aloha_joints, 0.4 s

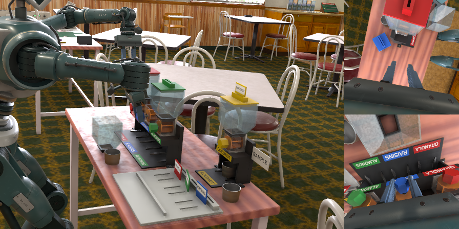R joints 89 33 -98 112 72 -77 -97, 447 -82 129, 25 6 -97, 0 100 6, 34. L joints 106 49 -93 95 -69 86 -40, 482 193 282, 1 -26 -97, -100 -5 0, 31. Torso joints 355. Base. Camera -74 -1553 667, 39 87 -31, 92 -38 8
[1.850, 0.849, -1.630, 1.653, -1.203, 1.509, -0.706, 0.28, 1.549, 0.581, -1.708, 1.962, 1.249, -1.339, -1.700, 0.31, 0.355, 0.000, 0.000, 0.000]

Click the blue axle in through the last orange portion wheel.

[1.847, 0.845, -1.631, 1.645, -1.204, 1.509, -0.711, 0.28, 1.544, 0.559, -1.699, 1.872, 1.277, -1.326, -1.769, 0.18, 0.355, 0.000, 0.000, 0.000]
